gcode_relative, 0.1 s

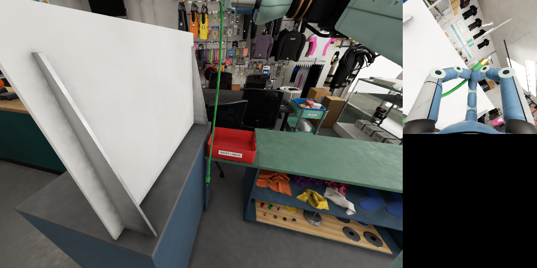R 448 34 660, 52 84 17, 68 -53 51, 1, tips 0 -5 134, 6 6 129, -7 11 134. Base. Head -17 32. Camera 69 182 562, 81 -25 -53, -30 -95 0

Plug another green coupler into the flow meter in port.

G91 G1 X0.0 Y0.0 Z0.0 A0.0 B0.0 C0.0 S13.6
M100 (base) -1.8 3.0 -0.3
